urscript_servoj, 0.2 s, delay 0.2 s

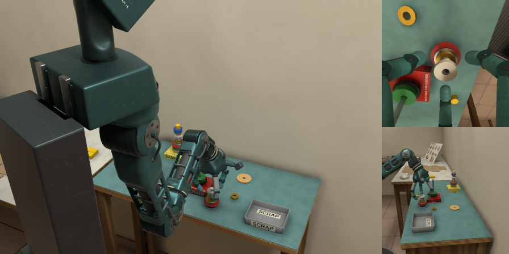R joints -22 10 113 -15 -85 -160, 459 122 67, 0 0 -100, -100 3 0, 63, tips 0 -39 152, 35 20 153, -35 20 152. Torso joints 682. Base. Camera -330 -638 949, 59 64 -50, 73 -68 -2
servoj([-0.3835, 0.1710, 1.9674, -0.2648, -1.4842, -2.7941])
rq_move(146)
set_thumb([0.000, -0.039, 0.152])
set_index([0.035, 0.020, 0.153])
set_middle([-0.035, 0.020, 0.152])
set_torso([0.682])
set_base([0.000, 0.000, 0.0000])

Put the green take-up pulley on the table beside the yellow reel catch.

servoj([-0.4534, 0.3227, 2.0181, -0.3537, -1.7143, -2.7518])
rq_move(145)
set_thumb([0.000, -0.040, 0.152])
set_index([0.035, 0.021, 0.153])
set_base([0.000, 0.000, 0.0001])
